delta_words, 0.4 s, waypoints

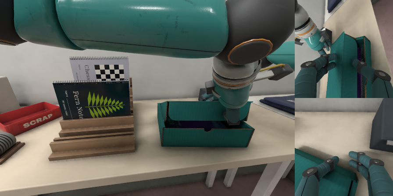R 254 199 456, -31 84 45, 92 14 37, 22, tips 0 -20 145, 12 19 147, -12 19 147. L 210 129 285, 44 66 61, -1 68 -74, 34, tips 0 27 144, 12 -23 146, -12 -26 146. Base. Camera 1053, 0 36 93, 100 0 0

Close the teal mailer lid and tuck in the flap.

R down 3 near 1 tipaway 0 open 1t500499500i500499500m500500500 L left 1 down 7 away 1 tipaway 2 close 2t500498500i500500500m500501500 B500500500
